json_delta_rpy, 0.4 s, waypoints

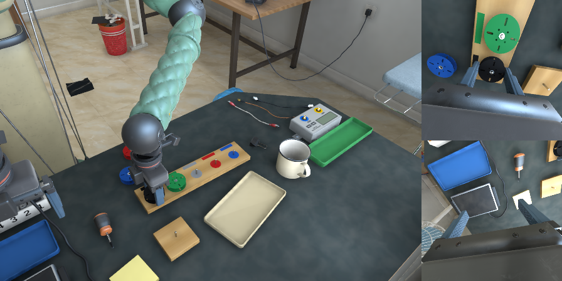R 774 10 211, 0 0 -100, 0 100 0, 110. L 691 273 28, 0 0 -100, 100 5 0, 53. Camera 1193 124 695, -61 39 -69, 53 85 1

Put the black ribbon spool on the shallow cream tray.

{"right": {"position": {"x": -0.1, "y": 0.0, "z": 0.1}, "rotation": {"roll": 0.1, "pitch": -0.1, "yaw": 0.0}}, "left": {"position": {"x": 1.6, "y": 2.0, "z": 32.6}, "grip": 0.46}}
